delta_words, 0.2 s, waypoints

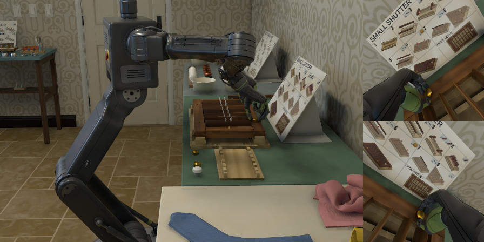R 283 521 1683, 2 100 0, 100 -2 -7, 18, tips 13 29 125, 24 63 126, 6 61 125, -10 42 57, -22 41 52. L 284 519 1945, 1 100 0, -100 1 6, 15, tips 16 -30 124, 24 -64 126, 5 -56 124, -9 -41 56, -22 -42 51. Base. Camera 588, -1 30 95, 100 2 0

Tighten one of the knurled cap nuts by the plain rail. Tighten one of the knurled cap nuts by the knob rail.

R up 5 ccw 16 open 6t500497500i500504500m500504500r501500500l501499501 L left 1 up 4 near 3 ccw 15 open 7t500504500i500495500m500495500r500500501l500500500 B500500500
